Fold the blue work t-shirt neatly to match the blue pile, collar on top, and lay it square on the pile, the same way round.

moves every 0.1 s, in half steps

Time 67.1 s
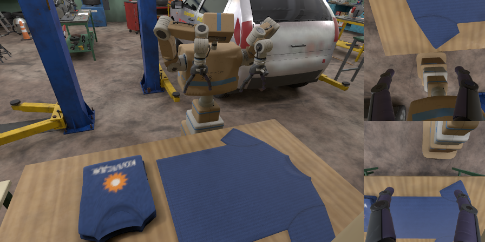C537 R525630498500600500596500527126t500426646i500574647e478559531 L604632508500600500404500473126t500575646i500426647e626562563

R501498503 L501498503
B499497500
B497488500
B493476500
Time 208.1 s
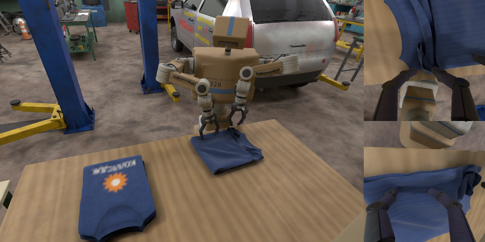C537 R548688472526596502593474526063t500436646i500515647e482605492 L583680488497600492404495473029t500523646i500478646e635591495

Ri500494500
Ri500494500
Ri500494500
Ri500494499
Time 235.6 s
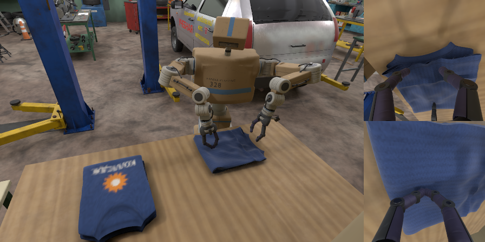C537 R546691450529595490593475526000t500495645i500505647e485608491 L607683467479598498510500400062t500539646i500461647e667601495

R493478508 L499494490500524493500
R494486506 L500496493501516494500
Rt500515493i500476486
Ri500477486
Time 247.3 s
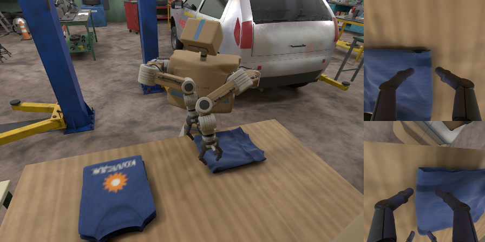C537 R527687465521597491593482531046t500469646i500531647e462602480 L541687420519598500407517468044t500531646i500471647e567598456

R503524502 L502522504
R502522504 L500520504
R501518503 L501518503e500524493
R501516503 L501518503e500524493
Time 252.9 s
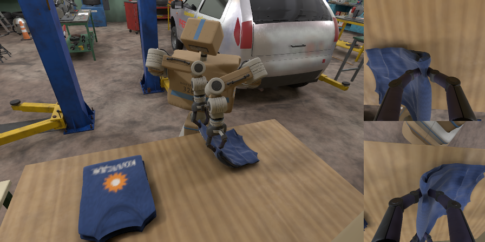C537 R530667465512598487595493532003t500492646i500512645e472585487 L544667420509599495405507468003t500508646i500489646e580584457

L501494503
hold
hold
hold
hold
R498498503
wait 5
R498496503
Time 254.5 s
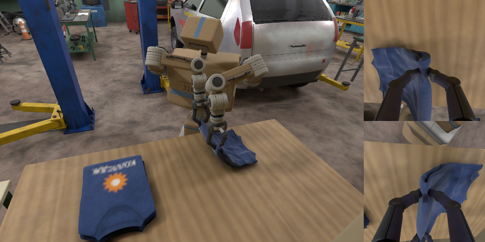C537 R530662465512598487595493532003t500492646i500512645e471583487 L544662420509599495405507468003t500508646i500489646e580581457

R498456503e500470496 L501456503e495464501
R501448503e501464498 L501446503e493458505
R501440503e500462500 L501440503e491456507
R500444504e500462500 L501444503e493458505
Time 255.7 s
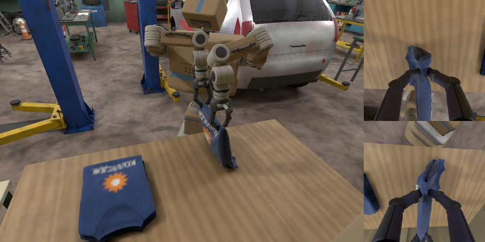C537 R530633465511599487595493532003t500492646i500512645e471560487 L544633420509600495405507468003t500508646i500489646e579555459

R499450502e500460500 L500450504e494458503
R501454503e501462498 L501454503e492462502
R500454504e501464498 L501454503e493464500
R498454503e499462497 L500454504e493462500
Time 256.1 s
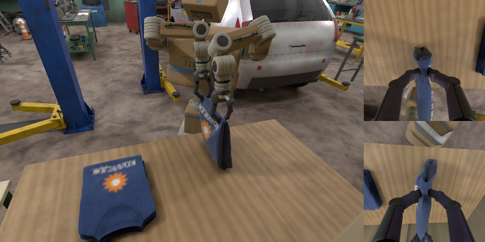C537 R530624465511598487595493532003t500492646i500512645e471551487 L544624420509600495405507468003t500508646i500489646e578546460

R498456503e499462497 L500454504e493462500
R499452502e501462498 L500452504e493460500
R501454503e501462498 L500454504e493460500
R500454504e501462498 L500456504e493462500
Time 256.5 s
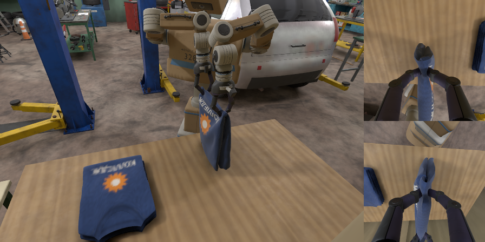C537 R530615465512599487595493532003t500492646i500512645e472543487 L544615420509599495405507468003t500508646i500489646e578537460

R498454503e499464497 L501454503e493462500
R498454503e499466497 L501454503e495462501
R498456503e499466497 L501456503e496462500
R500462504e500468496 L500462504e495466497
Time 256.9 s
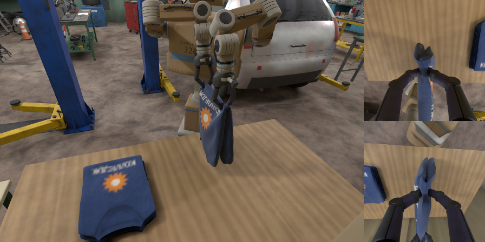C537 R530607465512598487595493532003t500492646i500512645e471536486 L544607420509599495405507468003t500508646i500489646e578528460

R500472504e500474496 L500472504e496474495
R501484503e499484497 L500482504e497486498
R499490502
hold
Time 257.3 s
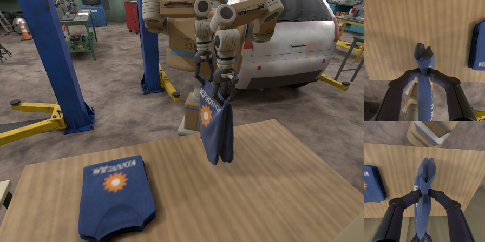C537 R530604465511599487595493532003t500492646i500512645e472532486 L544604420509600496405507468003t500508646i500489646e578524459

hold
hold
hold
hold
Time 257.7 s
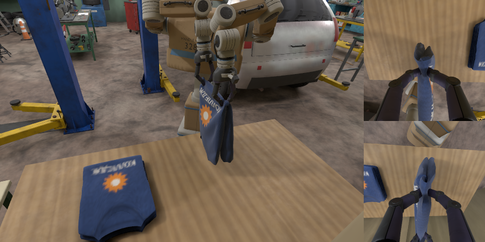C537 R530604465512599487595493532003t500492646i500512645e472532486 L544604420509600495405507468003t500508646i500489646e578524459

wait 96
R496496502500498500500 L502498504500498500500
R496496500e496492502 L503498502
R490496497502496501500e495486504 L501496498499496502500e496498502
R488496493501494503500e494484506 L499494497499494502500e493498505
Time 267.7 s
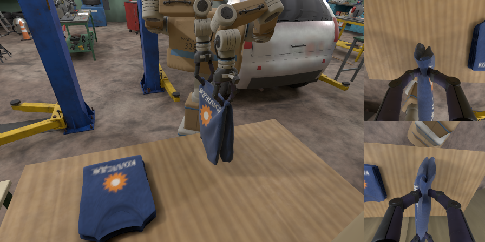C537 R529604464511599488594493533003t500492646i500512645e471530486 L544604419509600496406507467003t500508646i500489646e578523459

R484494491499492502500e493486505 L499494495499492502500e491502504
R484494488499492502500e491486507 L497494494498492503500
R480494486498490503500e491486507 L496494491498490503500
R480492483498490503500e491486507 L496492491498490503500
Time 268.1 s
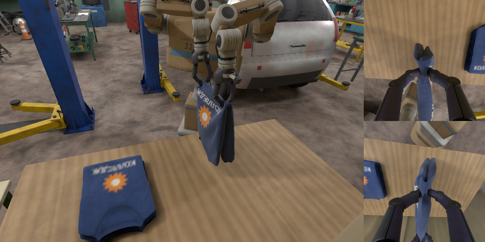C537 R526603461510599488592495539003t500492646i500512645e470527488 L544603417507600495408504461003t500508646i500489646e578524460

R479492481498488503500e493480508 L497492489498488503500
R477492480498488503500e494478510 L497492489497488505500
R475492476497486505500e495476513 L495494488497486505500
R473492475497486505500e497478512 L495492488497486505500
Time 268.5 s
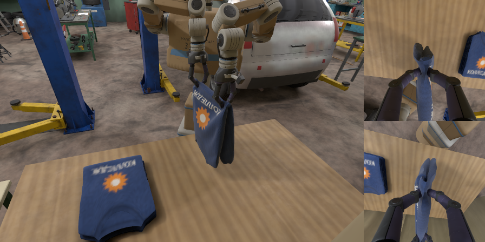C537 R521602456508599488588498547003t500492646i500512645e468523490 L543602414504600494412501453003t500508646i500489646e577525460

R472492472495486504500e497484510 L495492485497484505500
R471492471495484504500 L495492485494484506500
R470492468494484506500 L493492484494484506500
R469490466493484508500 L494490483494484506500
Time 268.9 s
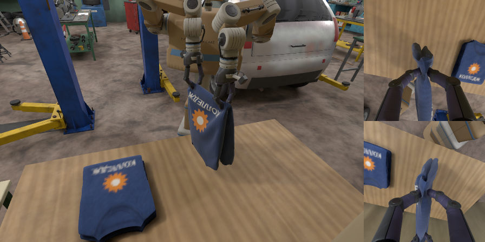C537 R515601449506599486583503556003t500492646i500512645e467520491 L541601410501600492417496444002t500508646i500489646e576526459

R469490466493484508500 L494490483496482507500
R468490463493482508500 L494492483493482508500
R468490460493482508500 L492492482493482508500
R468490460493482508500 L492492482490482508500
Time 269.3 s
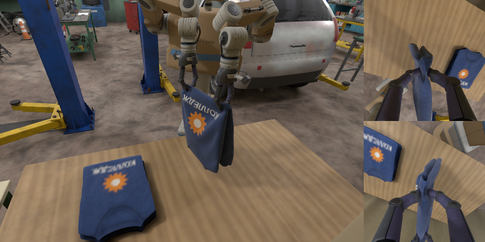C537 R509600441503598482575509566003t500492646i500512645e468519492 L540600405497599488425490434002t500508646i500489645e574528459

R468492460492482509500 L492490479490482508500
R469492458490482508500i500461475 L492490479490482508500
R471490458489482507500 L492490479490482508500
R470490457489484507500 L491492481490484508500
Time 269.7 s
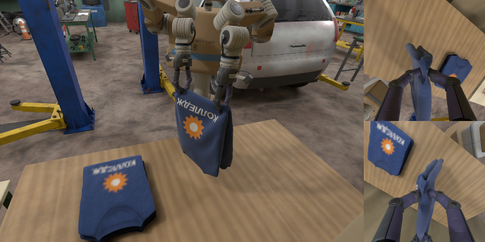C537 R502598432500597477565517574003t500492646i500512645e469520492 L537598399493598482435482426002t500508646i500490645e574529459

R471490455488484509500 L489492480490484508500
R472492456488484509500 L489490480489484507500
R472490456488484509500 L490490478488484509500
R472490456488486509500 L490492478486484508500
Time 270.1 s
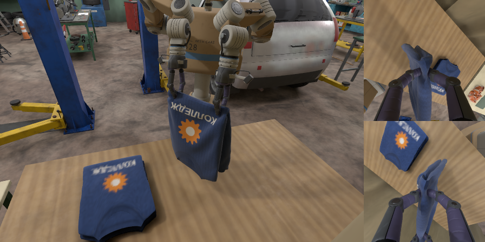C537 R496597421498595470555527579002t500492646i500511645e470521491 L535597393490596474445473421002t500508646i500490645e573530458

R475492455486486508500 L491492476486486508500
R475492455486486508500 L488492477486486508500
R475492455484486507500e496524486 L489492475486486508500
R475492455484486507500 L488492477486486508500
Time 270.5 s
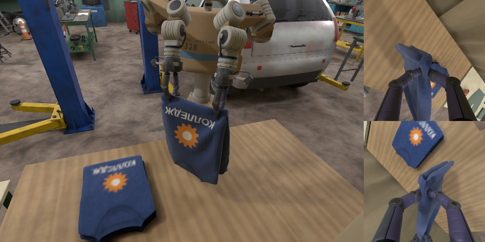C537 R491596411496592461545537581002t500492646i500511645e471523490 L532596387488593464455463419002t500508646i500490645e573532458

R477492456484486507500 L490492478484488507500
R479492457484488507500e498526487 L490492478484488507500
R480492458483488506500e497526485 L491492476484488507500
R480494458483488506500e494528487 L490494478484488507500
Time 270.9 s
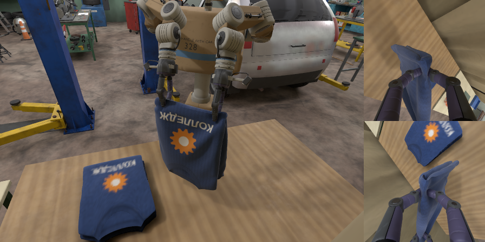C537 R487594401496587451536547581002t500492646i500511645e469527487 L530594381487588454465452419002t500508646i500490645e572533458

R479494460483488506500e496526486 L490494478483488506500
R481492461483490506500e495528488 L492494479483488506500
R483494462483490506500e495528488 L492494479483490506500
R485494466483492506500e496526491 L493494480483492506500
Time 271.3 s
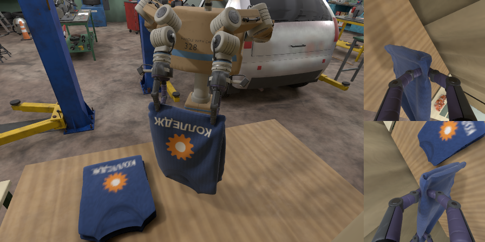C537 R483594391496581442527557577002t500492646i500511645e468532486 L527594375488581443473442423002t500508646i500490645e572535457

R487494467483492506500e496528491 L493494480483492506500
R487494467483492506500e496530491 L495494481484492504500
R488494470484492504500 L494494483485492505500
R487494471484494504500 L494494483485494505500
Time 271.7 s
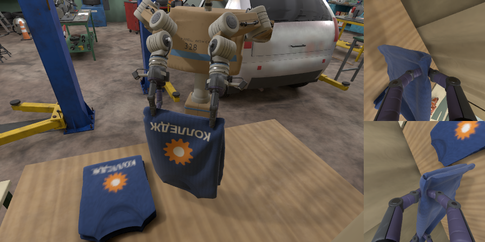C537 R480593383496574433521566572002t500492646i500511645e466536484 L526593369488574434480433428002t500508646i500490645e571537457

R489496475486494504500 L493494484486494504500
R491496476486494504500 L496496484485494503500
R493496477486494504500 L496496486486494504500i500538475
R492494479486496504500 L498496487486496504500
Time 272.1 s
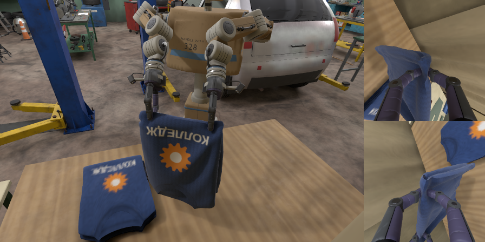C537 R478593377497568426516573566002t500492646i500511645e466539483 L524592365489568427484426434002t500508646i500490645e568540457

R494494483487496502500 L497494489487496502500
R495496485487496502500 L499496490489496503500
R494496487489496503500 L500496493489498503500
R494496490492498502500 L500496496492498502500
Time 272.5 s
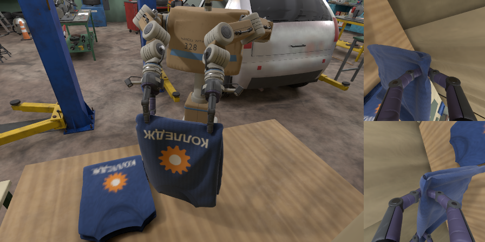C537 R477592372498561421513578561002t500492646i500511645e465542483 L523592361490561422487421440002t500508646i500490645e567543457

R498498492493498500500 L502498497493498500500
R499498495493498500500 L502498497493498500500
R497496498493498500500 L501498498495498501500
R497496501495498501500 L502496501495498501500
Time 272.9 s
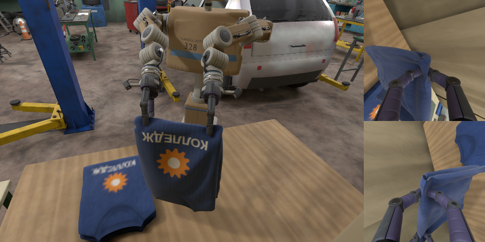C537 R476592369499558419512581557002t500492646i500511644e465544482 L522592359491558419488419443002t500508646i500490645e565545458

hold
hold
hold
hold
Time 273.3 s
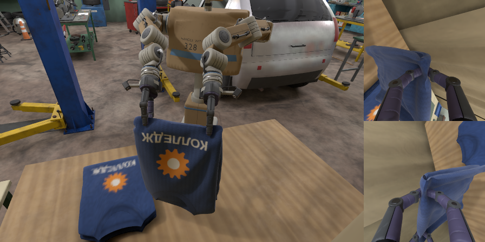C537 R476592369499557418512582557002t500492646i500511644e465545482 L522591358491557418489418444002t500508646i500490645e565546458

hold
hold
hold
hold
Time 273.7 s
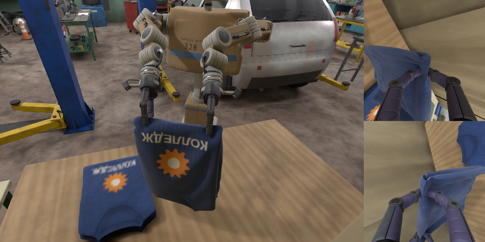C537 R476592369499557418512582557002t500492646i500511644e465545482 L522591358491557418488418444002t500508646i500490645e565546458

hold
hold
hold
hold
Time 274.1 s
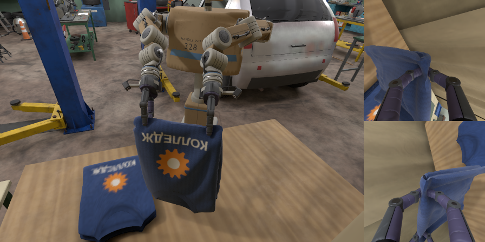C537 R476592369499557418512582557002t500492646i500511644e465545482 L522591358491557418488418444002t500508646i500490645e565546458

hold
hold
hold
hold
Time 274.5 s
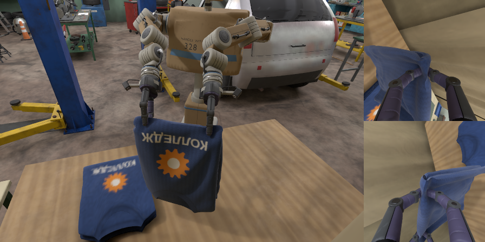C537 R476592369499557418512582557002t500492646i500511644e465545482 L522591358491557418488418444002t500508646i500490645e565546458

hold
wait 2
B501498501
B502492504
B504485508
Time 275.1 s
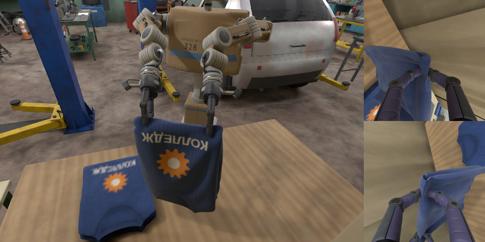C537 R476592368499557418511582557002t500492646i500511644e464545482 L522591358491557418489418444002t500508646i500490645e564546458

L499498509500500500500 B506477512
L498496508 B509470516
R493498508 L499496506 B511463519
B513457523
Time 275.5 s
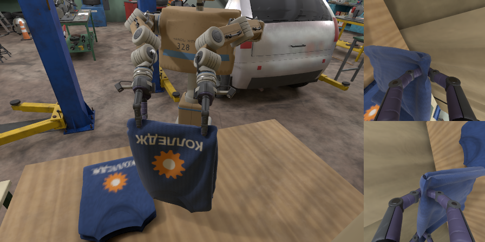C537 R472592366502557418509582557002t500492646i500511644e455545478 L518591358494557418491418444002t500508646i500490645e555546459

B515450526
B517445529
B518440531
B519437533
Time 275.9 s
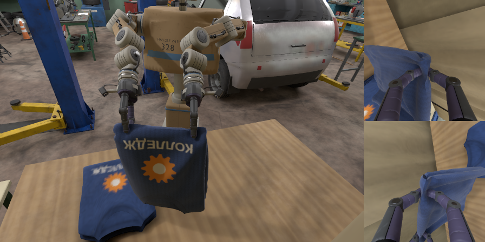C537 R462592359510557418504582558002t500492646i500511645e437545470 L510591355501557418496418443002t500508646i500490645e538546460

B520434535
B521430537
B522428537
B522428537
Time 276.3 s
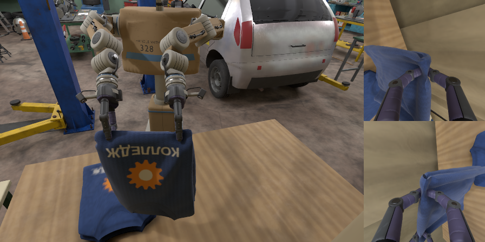C537 R452592351518557420498582558002t500492646i500511645e416545459 L499591351509557418502418443002t500508646i500490645e518546458

B523428538
B522429538
B522428538
B521432535
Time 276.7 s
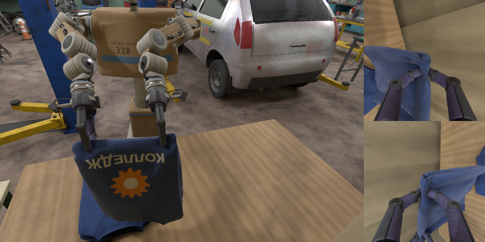C537 R442592341527557422492582557002t500492646i500511645e394545444 L489591346518557420508418443002t500508646i500490645e496546455

B520435534
B519439532
B517443530
B516447528
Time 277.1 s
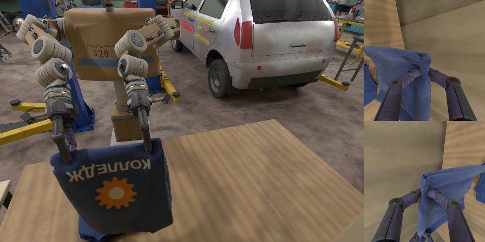C537 R434592331534557425487582556002t500492646i500511645e377545429 L481591341526557422513418444002t500508646i500490645e478546449

B514452525
B512458522
B510465518
B509472515
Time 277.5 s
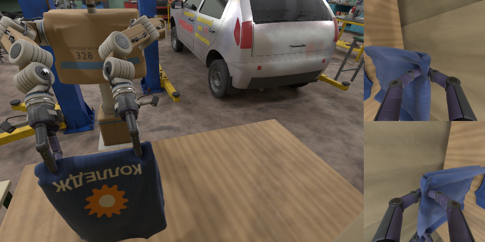C537 R430592324539557427483582555002t500492646i500511645e367545418 L475591337531557424517418445002t500508646i500490645e465546445

B506480510
B504487507
hold
hold
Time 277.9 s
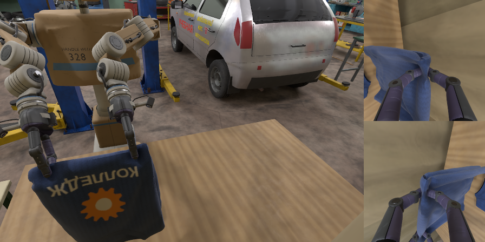C537 R429592321540557428482582555002t500492646i500511645e363545414 L474591335533557425518418446002t500508646i500490645e462546443

hold
hold
R494498506 L498498508
hold
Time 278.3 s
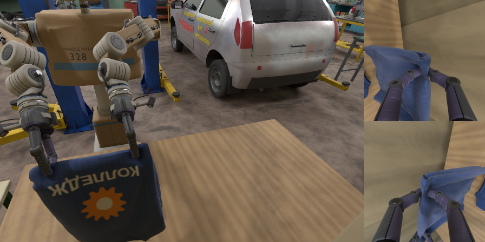C537 R429592321540557428482582555002t500492646i500511645e363545414 L474591335532557425518418446002t500508646i500490645e461546443

hold
hold
hold
hold
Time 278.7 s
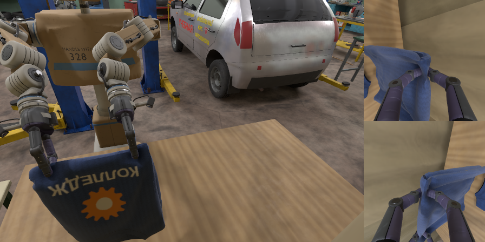C537 R429592321540557428482582555002t500492646i500511645e363545414 L474591335532557425518418446002t500508646i500490645e461546443

hold
hold
hold
hold
